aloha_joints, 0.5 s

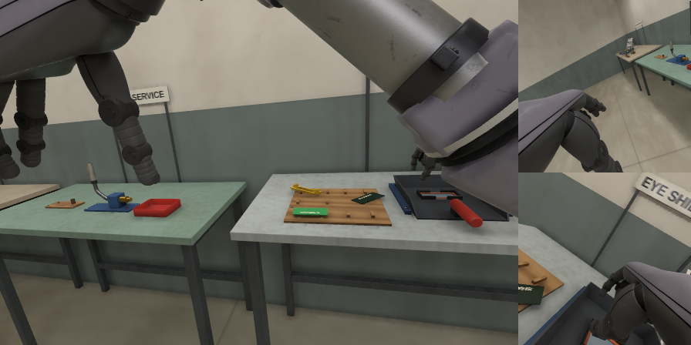R joints -23 41 85 -27 -47 105, 360 -643 92, 25 -26 -93, 41 -85 35, 25, tips 15 18 125, 23 74 126, 5 44 74, -11 40 66, -27 38 59. L joints 24 -13 111 -25 -87 21, 574 244 332, 23 -8 -97, -87 -46 -17, 96, tips 15 12 123, 26 -105 124, 5 -106 125, -16 -106 122, -40 -102 103. Torso joints 619. Base. Camera 321 342 371, 55 -79 -26, -83 -55 -10
[0.418, -0.231, 1.937, -0.433, -1.519, 0.367, 1.00, 0.015, 0.012, 0.123, 0.026, -0.105, 0.124, 0.005, -0.106, 0.125, -0.016, -0.106, 0.122, -0.040, -0.102, 0.103, -0.399, 0.717, 1.482, -0.464, -0.824, 1.830, 0.27, 0.015, 0.018, 0.125, 0.023, 0.074, 0.126, 0.005, 0.044, 0.074, -0.011, 0.040, 0.066, -0.027, 0.038, 0.059, 0.619, 0.000, 0.000, 0.000]

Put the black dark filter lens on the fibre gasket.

[0.418, -0.231, 1.938, -0.432, -1.519, 0.367, 1.00, 0.015, 0.012, 0.123, 0.026, -0.105, 0.124, 0.005, -0.106, 0.125, -0.016, -0.106, 0.122, -0.040, -0.102, 0.103, -0.213, 0.590, 1.359, -0.513, -0.510, 1.477, 0.26, 0.015, 0.018, 0.125, 0.023, 0.074, 0.126, 0.005, 0.044, 0.074, -0.012, 0.040, 0.066, -0.027, 0.038, 0.059, 0.619, 0.000, 0.000, 0.000]
